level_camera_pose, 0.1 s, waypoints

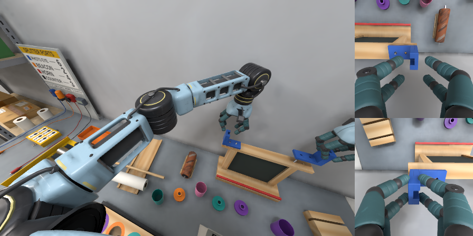R 528 369 227, -1 100 2, -94 -2 35, 12, tips 18 -14 130, 19 14 130, -19 14 130, -19 -14 130. L 227 366 352, -1 100 0, -93 -1 37, 34, tips 18 25 131, 19 -24 131, -19 -24 131, -19 25 131. Base. Head 22 41. Camera 700, 0 66 75, 100 0 0
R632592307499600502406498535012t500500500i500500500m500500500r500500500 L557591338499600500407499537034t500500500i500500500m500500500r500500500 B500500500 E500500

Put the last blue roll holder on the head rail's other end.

R633597307500600502406499535000t500512495i500478489m500477488r500524487 L557591338500600500407500537035i500499500m500499500r500501500
